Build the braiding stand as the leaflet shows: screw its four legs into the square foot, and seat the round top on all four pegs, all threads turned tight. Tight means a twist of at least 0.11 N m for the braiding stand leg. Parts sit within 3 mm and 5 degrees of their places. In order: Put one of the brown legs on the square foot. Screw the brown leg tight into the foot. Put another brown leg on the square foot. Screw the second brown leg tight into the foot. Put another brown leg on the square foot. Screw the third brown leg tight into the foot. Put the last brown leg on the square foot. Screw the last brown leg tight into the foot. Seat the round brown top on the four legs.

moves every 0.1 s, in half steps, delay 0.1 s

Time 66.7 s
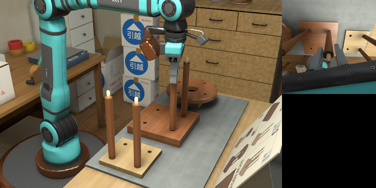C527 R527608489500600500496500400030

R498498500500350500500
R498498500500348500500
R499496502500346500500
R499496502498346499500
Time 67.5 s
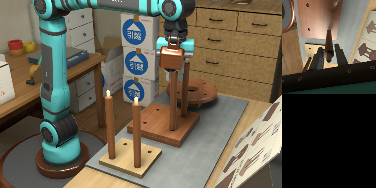C527 R527608489500600500600500506030

R500498502500348500500
R499496502500348500500
R499496502500346500500
R497496500500346500500
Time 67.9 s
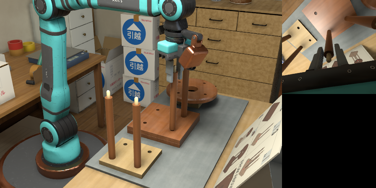C527 R527608489500600500555501584030

R498498501502346499500
R498498501502346499500
R498498501502346499500
R498496502500348500500
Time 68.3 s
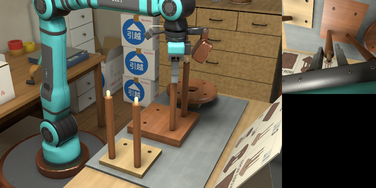C527 R527608489500600500474500597030

R498496502500348500500
R497496501500348500500
R497498501500346500500
R497498500500346500500
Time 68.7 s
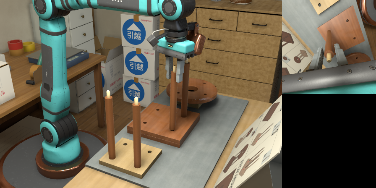C527 R527608489500600500416500555030

R498498501500346500500
R498496501500346500500
R498496502500348500500
R498496502500354500500
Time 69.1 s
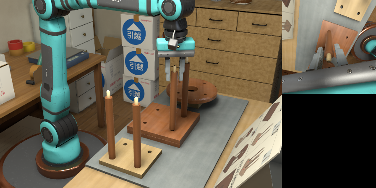C527 R527607489500600500406500465030

R498498501500394500500
R497498501500438500500
hold
R499498502500492500470
